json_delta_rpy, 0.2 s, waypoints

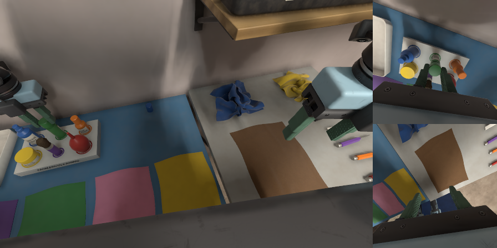R 314 -250 232, 2 0 -100, -15 -99 0, 70. L 526 364 89, -1 1 -100, 21 -98 -1, 29. Base. Head -8 56. Camera 199 -10 477, 55 -8 -83, -14 -99 0

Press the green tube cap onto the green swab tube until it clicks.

{"right": {"position": {"x": 0.7, "y": -0.5, "z": 0.0}, "rotation": {"roll": 0.3, "pitch": 0.6, "yaw": 0.0}}, "left": {"position": {"x": 0.0, "y": 0.1, "z": -2.2}, "grip": 0.01}, "base": {"forward": 0.0, "left": 0.4, "turn_left": 0.0}, "head": {"pan": -0.1, "tilt": -0.1}}
